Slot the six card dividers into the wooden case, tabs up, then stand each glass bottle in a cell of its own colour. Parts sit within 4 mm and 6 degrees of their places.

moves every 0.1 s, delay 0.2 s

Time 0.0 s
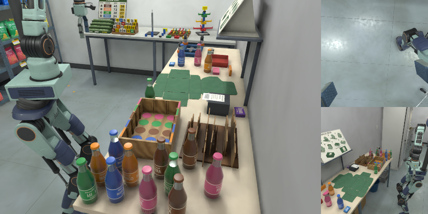C530 R382581619500600501507501400138e365482537

hold
R500497500
R500490500e500491500
R500482500e500482500
R500500500e500496501
Re500510500
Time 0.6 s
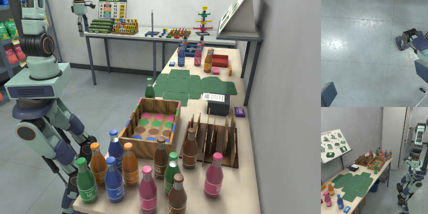C530 R382578619500600501507501400138e365481537

hold
hold
hold
R502501500500500500460
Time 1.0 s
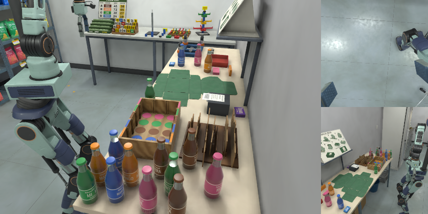C530 R382579619500600501507501400138e365481537

R512502498500499500460
R525504495500498500460
R539507493500495500460
R549508491500491500460
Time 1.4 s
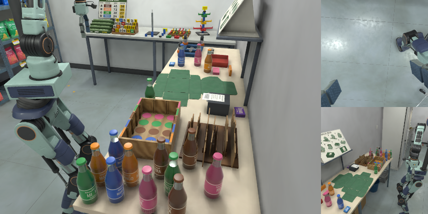C530 R384580618500600501508501400127e365481537

R552508488500488500460
R551508486500486500460
R550507485500485500460
R550507483500484500466
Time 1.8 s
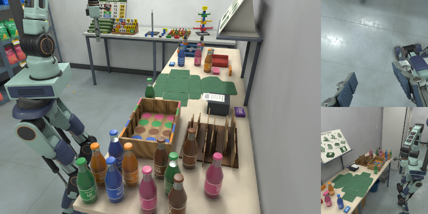C530 R406583613499600501523501403063e371482538

R549508480500484500500
R548508478500484499500
R547507476500484499500
R545507474500484499500
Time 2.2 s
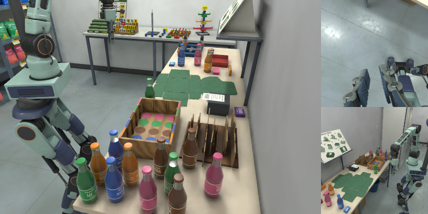C530 R428587605499600501546501411022e378484540

R544507472500484500500
R543507470500484500500
R542507467500484499500
R540506465500484499500
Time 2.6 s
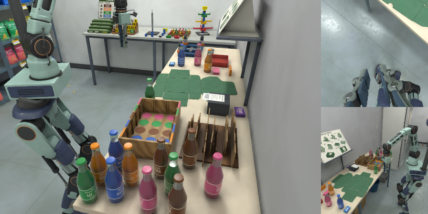C530 R448590593499600501566501425022e387486539

R538505464500484499500
R536506462499484500500
R534505460499484500500
R533505458500484499500e515504491
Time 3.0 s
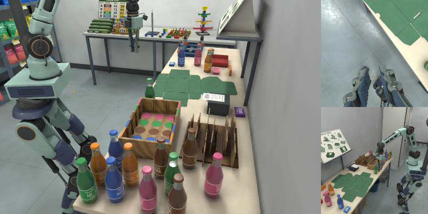C530 R465593577499600500582501443022e395488536

R530505457500484499500
R529505455500484499500
R527504454500484500500
R525504453500484500500
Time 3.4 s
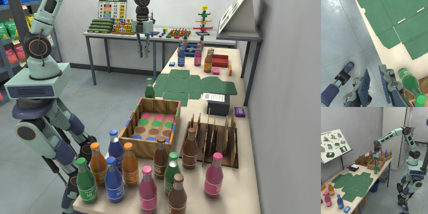C530 R479595559499600500593501465022e403490532

R523504453500484499500
R522504452500484499500
R521503451500484500500
R519503453500485500500
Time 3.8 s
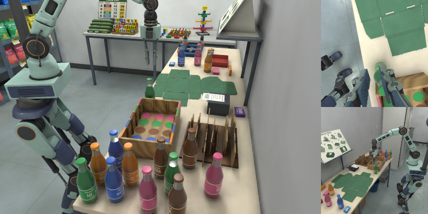C530 R490597538500600500599500488022e410493524

R517502458500488499500
R514502465499491499500
R510502476499495500500
R506502486
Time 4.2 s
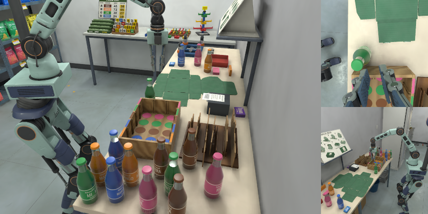C530 R497598520500600501600500507022e416496515

R503500494
R501499498
hold
hold
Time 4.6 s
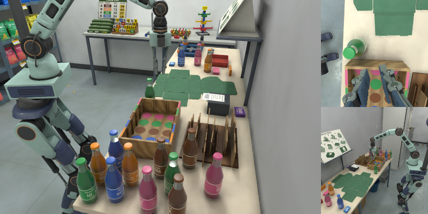C530 R501598512500600500599500511022e418498512

hold
R500495500e499495503
R500487500e499486503
R500479500e499479501
R500477500e499477499
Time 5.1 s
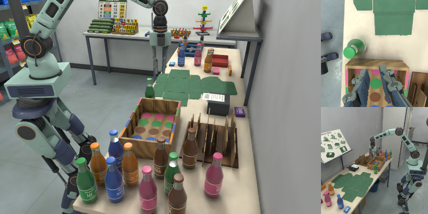C530 R501597512500600500599500511022e418497513

R500478500e499478499
R500482500e500481500
R500490500e500488500
Re500497500
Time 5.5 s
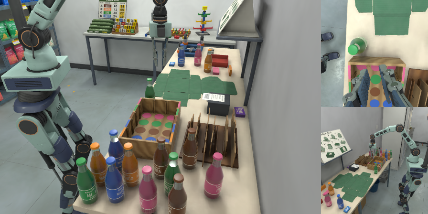C530 R501588512500600500599500511022e418488513

R500501500
hold
hold
B502500499
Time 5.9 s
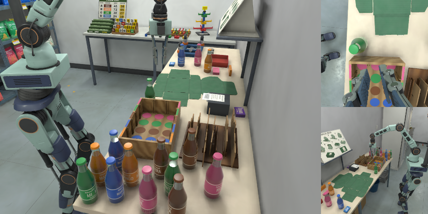C530 R501585512500600500599500511022e418485513

B509499492
B522497480
B536494468
B547492459
B554491453
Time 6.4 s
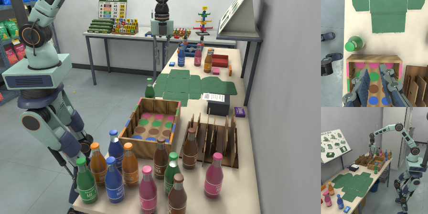C530 R504585508500600500600500508022e423485511

B559490449
B560490447
B558490448
B551491454
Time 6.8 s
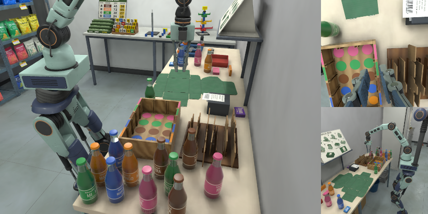C530 R526585484500600500600500495022e445485498

B543493462
B531495473
B518497484
hold
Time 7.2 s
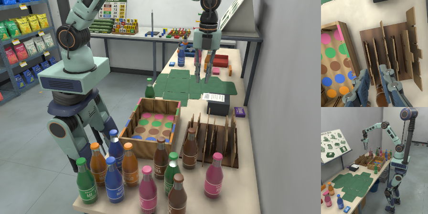C530 R545586457499600500598501480022e466485483

hold
hold
hold
hold
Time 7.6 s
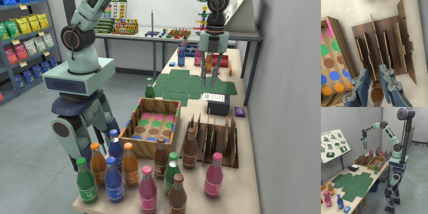C530 R547585451500600500597500478022e470485479

hold
R501509498
R503521495
R504533492500501500500
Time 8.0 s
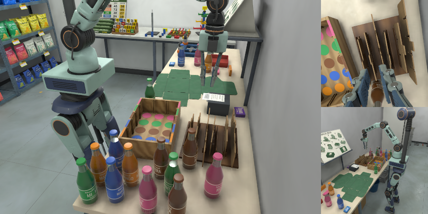C530 R547585451500600500598500478022e470485479

R505539491
R505541491500501499500
R505541491
R503534492
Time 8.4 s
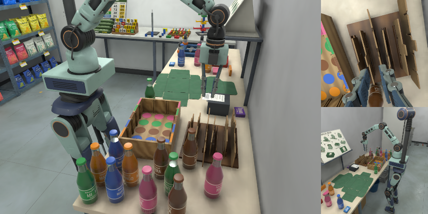C530 R549598448499600500597501477022e475490476

R503527494500501499500
R502518496
R501511497
R501504499
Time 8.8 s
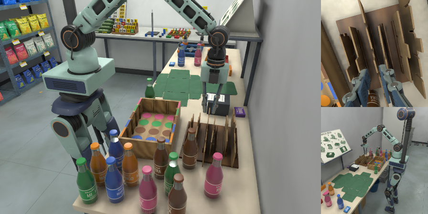C530 R551613445500600500597500476022e481498473

hold
hold
hold
R499509500500500500491
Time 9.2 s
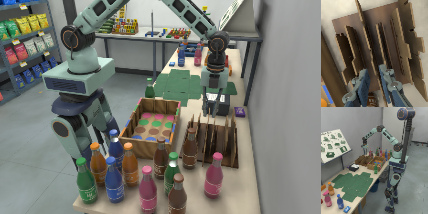C530 R551616444501600500597499475022e482499472

R499518500
R500522499
R500521499
R500516500
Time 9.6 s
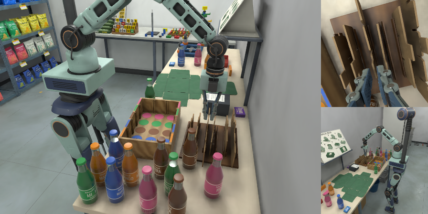C530 R551622444500600500597500475013e483501472

R499510500499500500487
R500505500
R500503500500500500500
hold
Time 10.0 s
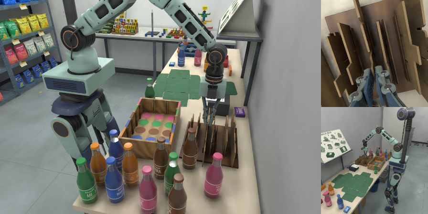C530 R551627444500600500597500475007e485504471

hold
R500490500
R500477500
R500461500
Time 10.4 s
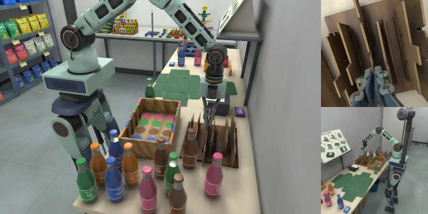C530 R551627444500600499597500475003e485505471

R500453501e486479509
R500449500
R500449500
R498449500
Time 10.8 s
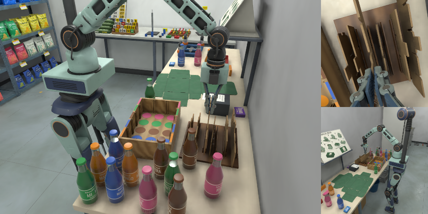C530 R551613444501600499597499475003e480497473

R494451502
R484455505500499501500
R473462508
R462479511500499500500
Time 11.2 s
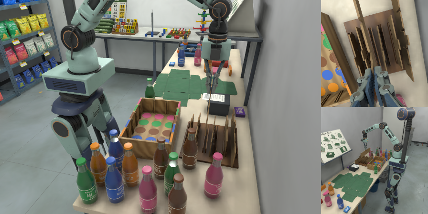C530 R549588445501600499597499476003e473488476

R455495513
R453508513500499501500
R454516513
R455519512501498501500
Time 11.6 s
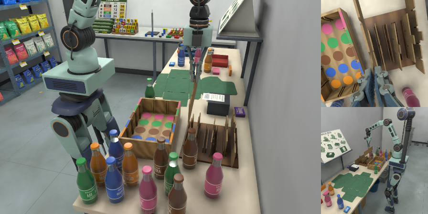C530 R531581450501600499597498477003e458476480

R455520512
R454520513
R455520513500499501500
R456519512
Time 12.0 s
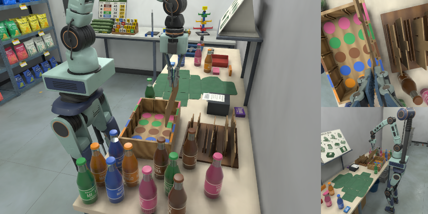C530 R514588455501600500598499479003e445470484

R458519512500499501500
R463516511
R471514508500499501500
R482512505
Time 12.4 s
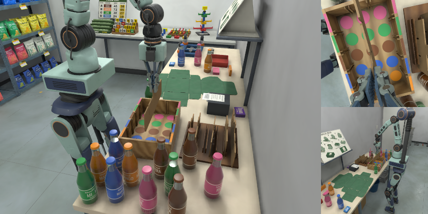C530 R492598461501600499598499481003e435467487

R492510502
R497505501
hold
R500500500
